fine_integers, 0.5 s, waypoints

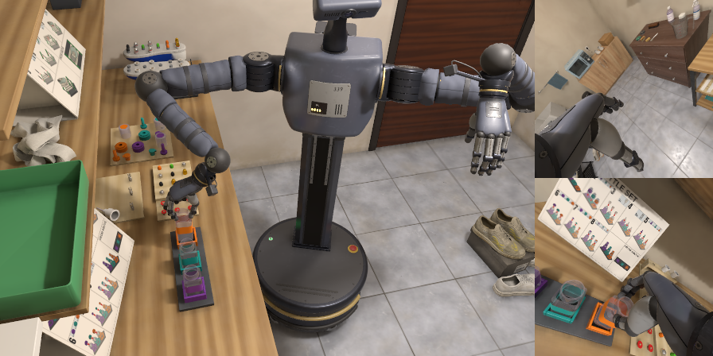R 430 -400 137, 8 -6 -100, 26 -96 7, 30, tips 15 23 124, 23 66 125, 6 71 126, -10 43 55, -22 42 51. L 421 355 471, 0 0 -100, -100 0 0, 96, tips 15 12 123, 21 -106 124, 4 -106 125, -13 -107 122, -28 -104 102. Base. Camera 1352 -10 1184, -73 -10 -68, -15 99 1
42951,-40008,13699,30468,4075,1049,3001,1453,2346,12367,2346,6601,12498,616,7095,12608,-1035,4323,5549,-2190,4200,5075,42074,35466,47140,22214,-22205,11,9600,1505,1202,12308,2108,-10566,12423,399,-10620,12530,-1252,-10690,12154,-2812,-10437,10222,0,0,0

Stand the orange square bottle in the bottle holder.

43116,-39966,13787,30234,4344,455,1612,1550,4447,11767,2187,5572,12220,596,5809,12153,-1060,4358,5528,-2147,4195,5071,42077,35413,47080,22215,-22203,-1,9600,1505,1202,12308,2108,-10566,12423,400,-10620,12530,-1252,-10690,12154,-2812,-10437,10222,13,-1,-4
